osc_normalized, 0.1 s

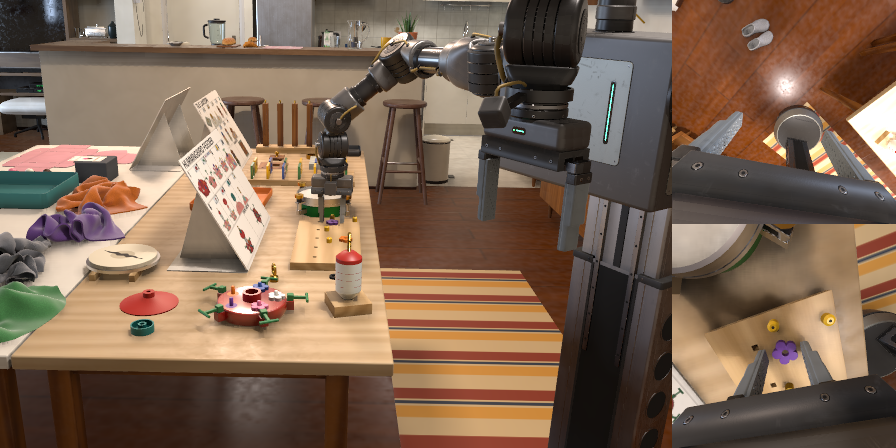R 168 -731 37, 0 0 -100, -78 62 0, 45. L 544 295 369, 0 0 -100, 0 -100 0, 110. Base. Camera 1104 792 597, -50 -81 -31, -85 52 2

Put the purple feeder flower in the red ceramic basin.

[0.000, 0.000, -0.002, -0.003, 0.002, 0.006, 0.17, 0.000, 0.000, 0.000, 0.000, 0.000, 0.000, -1.00, 0.000, 0.000, 0.000]
